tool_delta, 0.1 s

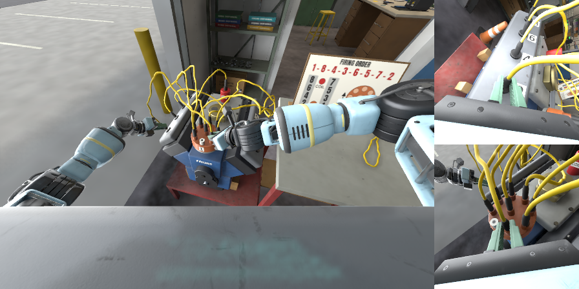R -17 440 389, -54 63 56, 72 0 70, 14. L -290 553 558, 53 58 62, 75 -66 -3, 15. Base. Head 0 52. Camera 1418, 0 79 62, 100 0 0

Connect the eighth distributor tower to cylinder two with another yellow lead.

R489500509500499500486 L489500509500498500486 B500500500
